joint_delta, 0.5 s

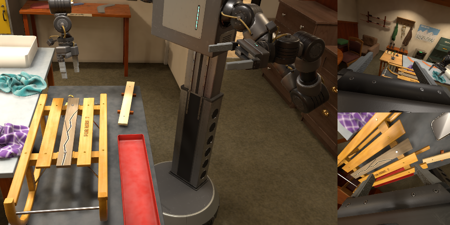R joints 88 53 -95 109 -70 1 25, 499 -302 1085, 7 24 -97, -85 -49 -19, 110. L joints 8 56 44 132 -64 4 -88, 475 404 1394, 84 -54 -7, -54 -84 1, 110. Torso joints 914. Base. Camera 1243 825 1744, -67 -51 -54, -65 76 8

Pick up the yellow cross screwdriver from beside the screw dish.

R573488267407426511876500 L501500500499500501500500 B500500500
